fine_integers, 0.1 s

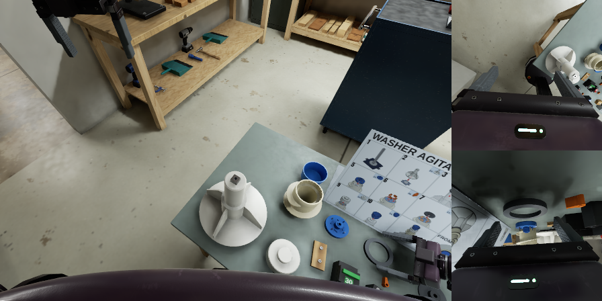R 274 -486 755, 38 67 -64, -87 49 0, 104. L 522 276 1243, 0 0 -100, 0 -100 0, 110. Base. Camera 127 2 1465, 58 3 -81, 5 -100 0
27430,-48568,75534,-11693,20138,5494,10385,52178,27567,124271,31416,-7,-39,11000,0,0,0

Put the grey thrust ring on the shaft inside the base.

27452,-48427,73978,-11679,20146,5471,10385,52187,27546,124287,31407,-5,-18,11000,5,2,0
